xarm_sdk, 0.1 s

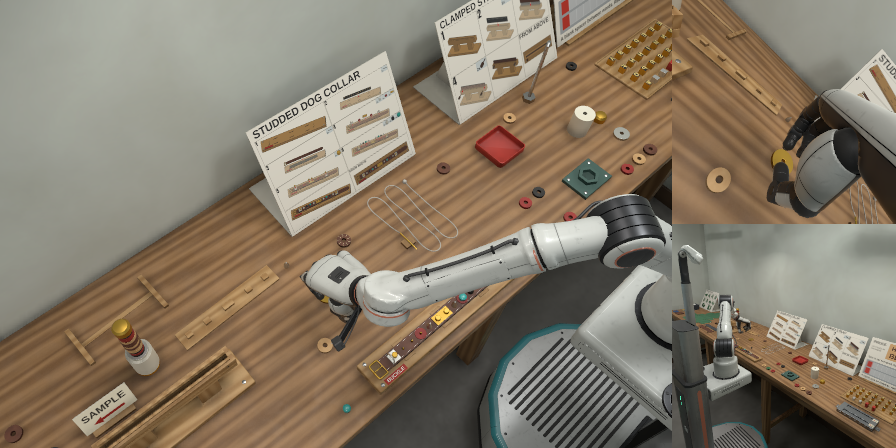R 595 546 75, 8 -7 -99, 100 6 8, 10, tips 24 44 155, 25 89 157, 9 61 105, -14 57 94, -31 55 84. Base. Camera 135 938 1361, 40 -36 -85, -67 -74 0
arm.set_servo_cartesian([594.7, 546.5, 75.2, 175.7, 4.4, 93.2])
arm.set_gripper_position(61)
arm.move_thumb(24.5, 44.3, 155.1)
arm.move_index(24.6, 89.4, 156.7)
arm.move_middle(8.9, 61.4, 104.9)
arm.move_ring(-14.3, 57.0, 93.8)
arm.move_little(-30.7, 55.3, 84.1)
base.move(0.0, 0.0, 0.0)

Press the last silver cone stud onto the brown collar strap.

arm.set_servo_cartesian([594.9, 545.0, 76.0, 175.7, 4.2, 93.2])
arm.set_gripper_position(64)
arm.move_thumb(24.4, 44.2, 155.1)
arm.move_index(24.2, 89.4, 156.4)
arm.move_middle(8.8, 61.7, 105.3)
arm.move_ring(-14.4, 57.9, 93.0)
arm.move_little(-29.9, 56.1, 83.4)
base.move(0.5, 10.2, 0.0)
